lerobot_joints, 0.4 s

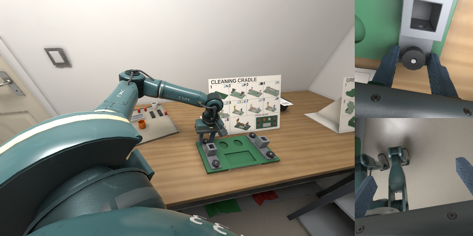R joints -4 124 31 113 131 -97 36, 329 -319 321, 0 0 -100, 0 -100 0, 110. L joints 93 58 -104 108 -92 79 105, 437 269 40, 0 0 -100, -82 58 0, 39. Torso joints 326. Base. Head 49 37. Camera 86 66 468, 52 61 -60, 76 -65 0
{"right_j1.pos": -4.1, "right_j2.pos": 124.0, "right_j3.pos": 30.6, "right_j4.pos": 112.8, "right_j5.pos": 131.1, "right_j6.pos": -96.7, "right_j7.pos": 35.9, "right_grip.pos": 100, "left_j1.pos": 93.3, "left_j2.pos": 57.8, "left_j3.pos": -104.0, "left_j4.pos": 107.5, "left_j5.pos": -91.6, "left_j6.pos": 78.7, "left_j7.pos": 104.5, "left_grip.pos": 36, "t1.pos": 326.5, "forward.pos": 0.0, "left.pos": 0.0, "turn_left.pos": 0.0, "pan.pos": 49.4, "tilt.pos": 37.1}

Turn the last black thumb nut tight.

{"right_j1.pos": -3.9, "right_j2.pos": 124.9, "right_j3.pos": 31.2, "right_j4.pos": 111.2, "right_j5.pos": 132.1, "right_j6.pos": -97.8, "right_j7.pos": 35.3, "right_grip.pos": 100, "left_j1.pos": 96.5, "left_j2.pos": 57.7, "left_j3.pos": -106.3, "left_j4.pos": 107.9, "left_j5.pos": -90.1, "left_j6.pos": 78.7, "left_j7.pos": 157.8, "left_grip.pos": 27, "t1.pos": 316.4, "forward.pos": 0.2, "left.pos": 0.0, "turn_left.pos": 0.0, "pan.pos": 49.4, "tilt.pos": 37.2}
